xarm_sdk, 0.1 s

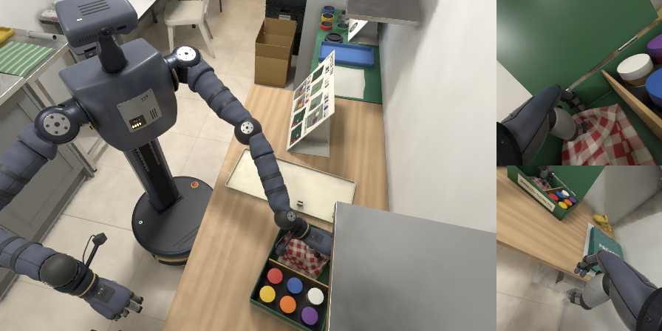R 526 -343 135, 0 0 -100, 91 42 0, 36, tips 15 21 125, 24 72 126, 6 72 125, -10 40 66, -21 38 59. L 817 202 27, 35 14 -93, -86 -35 -37, 22, tips 15 -29 124, 24 -66 126, 7 -66 126, -10 -40 65, -22 -39 59. Base. Camera 874 -206 1002, -44 40 -81, 67 74 0
right.set_servo_cartesian([525.7, -343.1, 134.6, 179.8, -0.2, 114.6])
right.set_gripper_position(317)
right.move_thumb(14.7, 21.3, 124.5)
right.move_index(23.9, 72.0, 125.5)
right.move_middle(6.4, 72.3, 124.9)
right.move_ring(-10.0, 40.0, 66.3)
right.move_little(-21.2, 38.5, 59.4)
left.set_servo_cartesian([817.0, 202.2, 27.4, -158.0, 0.1, -68.0])
left.set_gripper_position(194)
left.move_thumb(14.9, -28.8, 124.3)
left.move_index(23.5, -65.6, 125.9)
left.move_middle(6.7, -65.9, 125.5)
left.move_ring(-9.8, -40.5, 65.0)
left.move_little(-21.7, -39.2, 58.7)
base.move(0.0, 0.0, 0.0)

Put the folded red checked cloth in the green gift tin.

right.set_gripper_position(315)
right.move_thumb(14.3, 21.0, 124.5)
right.move_index(24.4, 72.6, 126.0)
right.move_ring(-10.1, 40.0, 66.3)
right.move_little(-21.4, 39.4, 58.7)
left.set_servo_cartesian([816.7, 202.4, 28.1, -158.0, 0.1, -68.0])
left.set_gripper_position(207)
left.move_thumb(14.8, -26.8, 124.9)
left.move_index(23.5, -66.0, 125.9)
left.move_middle(6.2, -66.3, 125.6)
left.move_ring(-9.8, -40.5, 66.0)
left.move_little(-21.6, -39.3, 58.9)
base.move(0.1, 0.0, 0.0)
